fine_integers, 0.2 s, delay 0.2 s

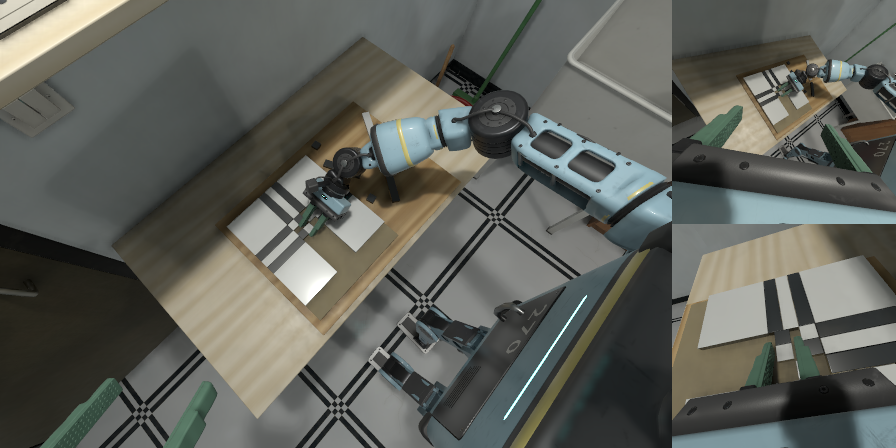R 528 8 38, 0 77 -64, 100 0 0, 28. L 389 314 457, 38 -64 -67, -70 -67 25, 110. Base. Camera 294 136 806, 23 -23 -95, -73 -68 -1
52764,761,3779,-16986,-16936,-8002,2840,38880,31427,45651,23268,-8480,8509,11000,0,0,0

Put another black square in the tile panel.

52789,692,4647,-17065,-16873,-8045,3575,38892,31431,45641,23268,-8479,8505,11000,-13,-9,-3
